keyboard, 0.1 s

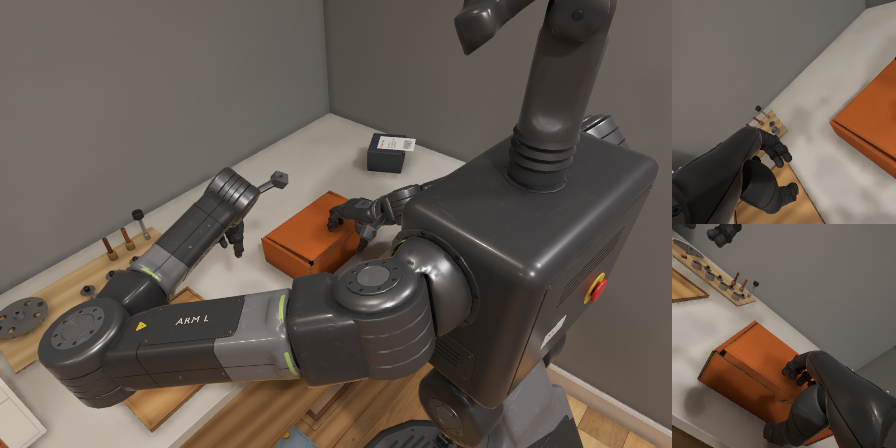R -7 726 811, -20 96 17, -73 -26 63, 73, tips 15 5 125, 21 92 125, 4 94 125, -13 89 122, -27 89 109. L -241 622 680, 0 100 0, 62 0 -78, 29, tips 15 -25 124, 24 -69 126, 6 -69 125, -10 -40 66, -22 -39 60. Base. Camera 1639, -3 64 76, 100 5 0

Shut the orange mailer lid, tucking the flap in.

R> d1 f4 s1 x1 index 0 -2 0 middle 0 0 -1
